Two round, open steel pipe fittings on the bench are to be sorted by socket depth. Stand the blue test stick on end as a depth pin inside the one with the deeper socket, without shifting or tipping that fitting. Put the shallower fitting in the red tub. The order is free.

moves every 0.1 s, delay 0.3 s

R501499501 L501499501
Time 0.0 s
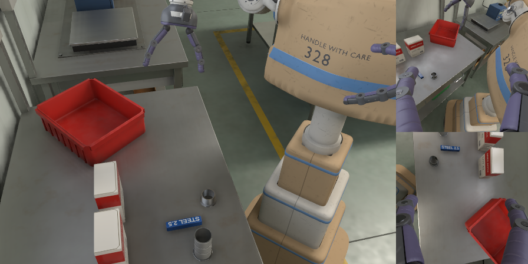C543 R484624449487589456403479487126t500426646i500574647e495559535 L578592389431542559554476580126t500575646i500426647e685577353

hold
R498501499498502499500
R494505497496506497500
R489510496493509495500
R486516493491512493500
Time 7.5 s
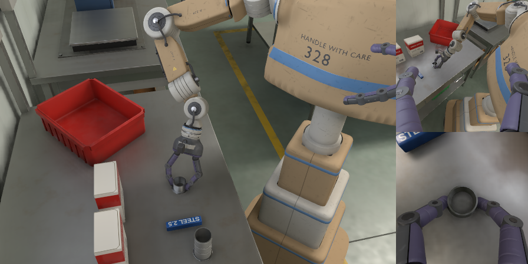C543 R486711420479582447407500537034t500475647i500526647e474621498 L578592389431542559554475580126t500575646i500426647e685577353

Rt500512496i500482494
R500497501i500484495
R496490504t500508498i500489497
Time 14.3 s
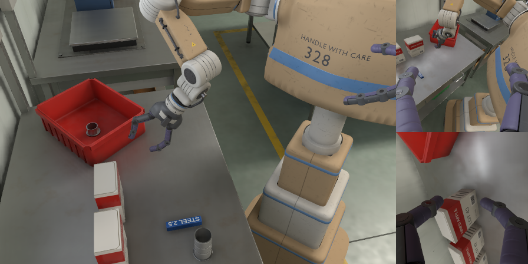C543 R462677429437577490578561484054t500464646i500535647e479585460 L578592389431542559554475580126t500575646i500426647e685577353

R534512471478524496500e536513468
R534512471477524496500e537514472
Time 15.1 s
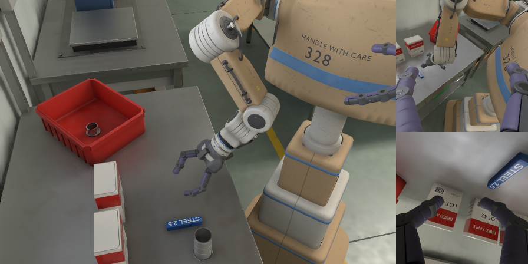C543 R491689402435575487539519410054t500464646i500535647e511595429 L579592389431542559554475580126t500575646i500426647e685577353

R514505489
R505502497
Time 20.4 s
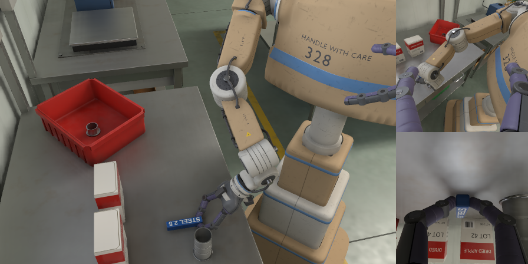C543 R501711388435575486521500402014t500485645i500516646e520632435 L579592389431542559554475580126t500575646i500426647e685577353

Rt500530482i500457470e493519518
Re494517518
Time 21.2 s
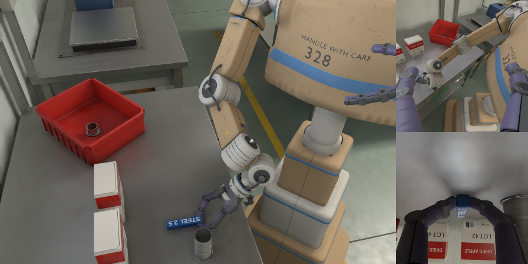C543 R501711388435575487520500402013t500486645i500516646e515647449 L579592389431542559554475580126t500575646i500426647e685577353

R501475494t500513495i500478490
R501463491
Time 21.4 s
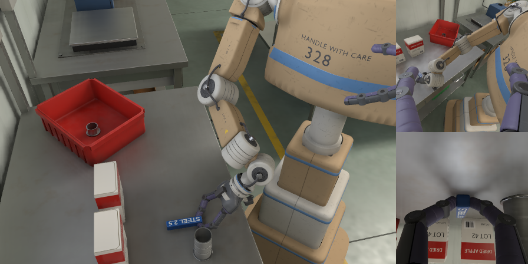C543 R501711388435575487521500402013t500486645i500516646e514649452 L579592389431542559554475580126t500575646i500426647e685577353

R501456489497501500500
R501455488492504499500t500517492i500474487
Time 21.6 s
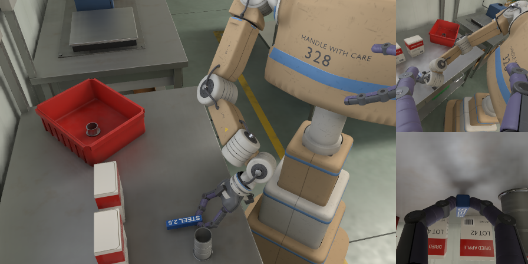C543 R501708387435575486521500402013t500486645i500516646e514650454 L579592389431542559554475580126t500575646i500426647e685577353

R501459490486509498500t500521490i500470484
R501472494480513495500t500524488i500466480
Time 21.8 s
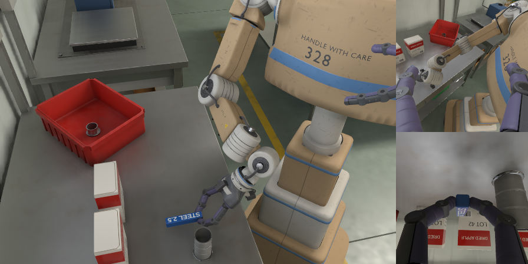C543 R502700385435575486521500402014t500485646i500516646e515650453 L579592389431542559554475580126t500575646i500426647e685577353

R500482497475516493500t500527485i500462476
R499488499474516492500t500529483i500458472
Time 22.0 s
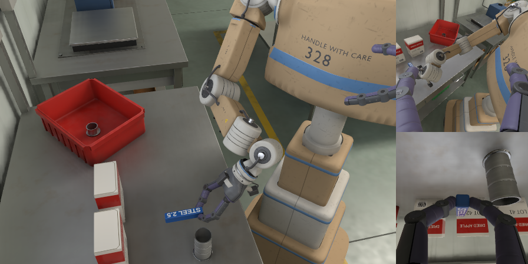C543 R502690382436575483517492402014t500485645i500516646e515650452 L579592389431542559554475580126t500575646i500426647e685577353

R500488499474516490500t500530482i500457470
R500487498474516488500
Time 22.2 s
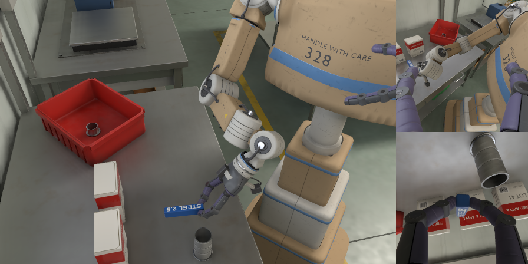C543 R502685380437574478506476403013t500486645i500516646e515650453 L579592389431542559554475580126t500575646i500426647e685577353

R500487498475516487500
R499488498476516486500
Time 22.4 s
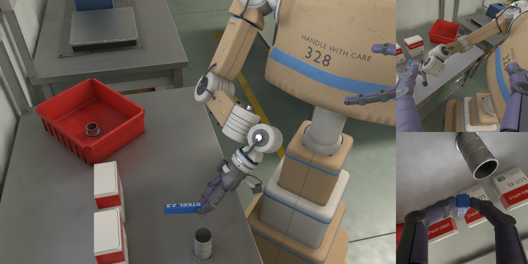C543 R502683379438573471493458409013t500486645i500516646e512650455 L579592389431542559554475580126t500575646i500426647e685577353

R499487498476516484500
R500487498477516483500
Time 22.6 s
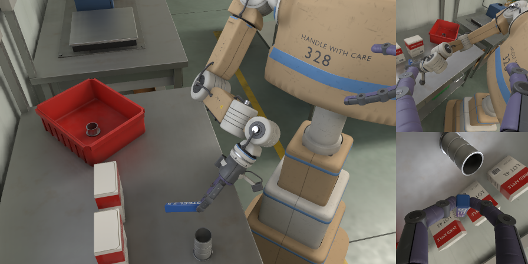C543 R502681378441573465478444420013t500486645i500516646e509650458 L579592389431542559554475580126t500575646i500426647e685577353

R500487498478516482500
R500488497479515481500
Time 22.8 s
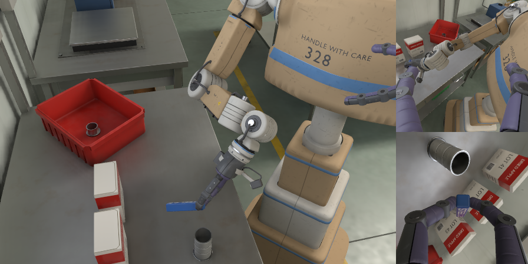C543 R502678378445572459462434435013t500486645i500516646e507651460 L579592389431542559554475580126t500575646i500426647e685577353

R499488497480515480500
R499488497481514480500
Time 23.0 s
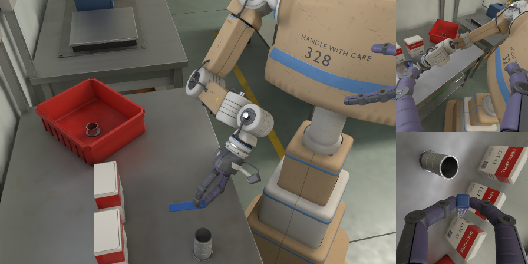C543 R502676377449572453447430452013t500486645i500516646e506651463 L579592389431542559554475580126t500575646i500426647e685577353

R500488496482515478500
R500488496483515477500
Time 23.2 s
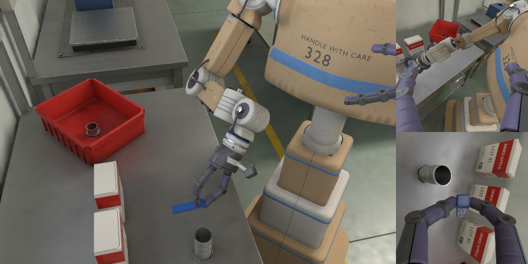C543 R502673376454571448432433469013t500486645i500516646e505652465 L579592389431542559554475580126t500575646i500426647e685577353

R500488496484514477500
R500489495485514476500
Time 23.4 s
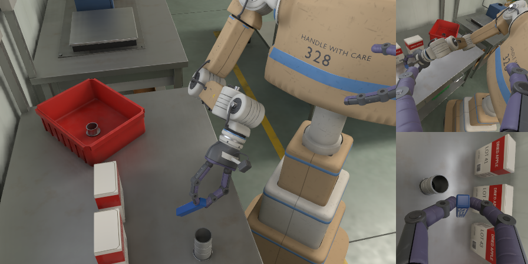C543 R502671374459571443420442486013t500486645i500516646e507654468 L579592389431542559554475580126t500575646i500426647e685577353

R500490494487514476500
R500491493489513478500
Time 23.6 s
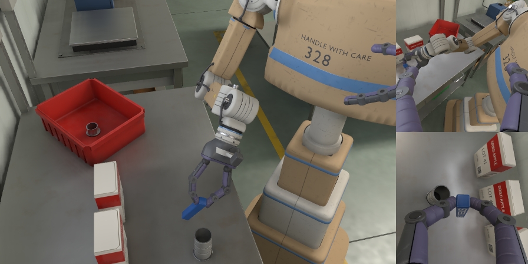C543 R502669373465570438410456501013t500486645i500516646e512658469 L579592389431542559554475580126t500575646i500426647e685577353

R500494492492510482500
R501499491495507488500
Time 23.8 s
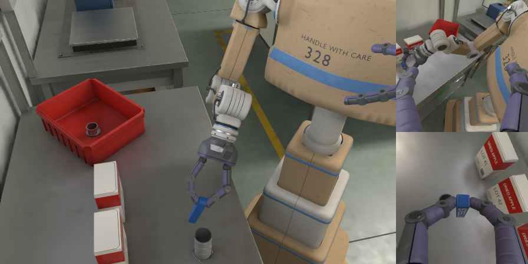C543 R503667372471569434405474515013t500486645i500516646e519661469 L579592389431542559554475580126t500575646i500426647e685577353

R501501491497504494500
R500500495t500525486i500461475
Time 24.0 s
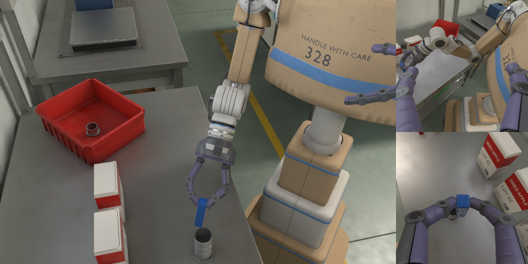C543 R503665370476569431403491524013t500486645i500516646e528662466 L579592389431542559554475580126t500575646i500426647e685577353

Rt500520490i500468482
Rt500514494i500476488
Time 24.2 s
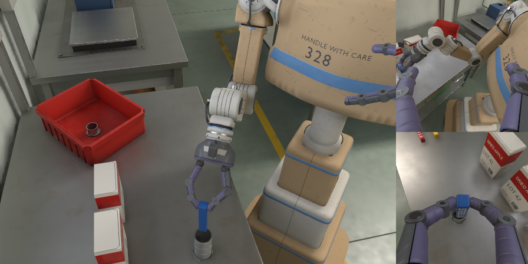C543 R503665367478569430404499529013t500486645i500516646e533662463 L579592389431542559554475580126t500575646i500426647e685577353

Rt500513495i500478490
R500499501
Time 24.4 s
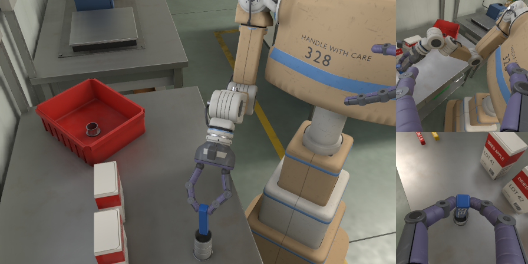C543 R503666366478568430404500529013t500486645i500516646e533661463 L579592389431542559554475580126t500575646i500426647e685577353

R499502501500500501500
R499505501500500502500
